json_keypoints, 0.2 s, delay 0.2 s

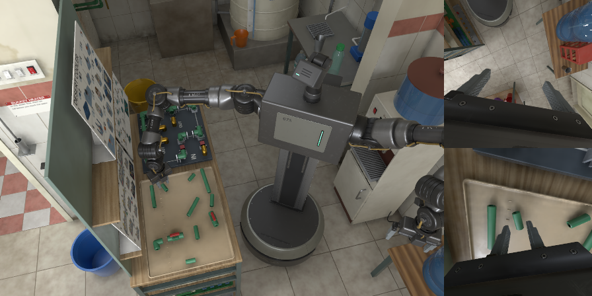R 363 -578 57, 0 0 -100, -86 51 0, 35. L 420 446 399, 0 0 -100, 0 100 0, 110. Camera 1038 71 1549, -53 -25 -81, -38 92 -3
{"right": {"points": [363.3, -578.5, 177.3, 386.5, -592.4, 57.3, 339.6, -564.2, 57.4]}, "left": {"points": [419.6, 446.0, 518.6, 419.5, 511.0, 398.6, 419.5, 381.0, 398.6]}}

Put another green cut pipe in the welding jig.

{"right": {"points": [363.1, -578.2, 173.5, 386.5, -592.1, 53.5, 339.7, -563.9, 53.5]}, "left": {"points": [419.0, 446.3, 518.6, 419.0, 511.3, 398.6, 419.0, 381.3, 398.6]}}
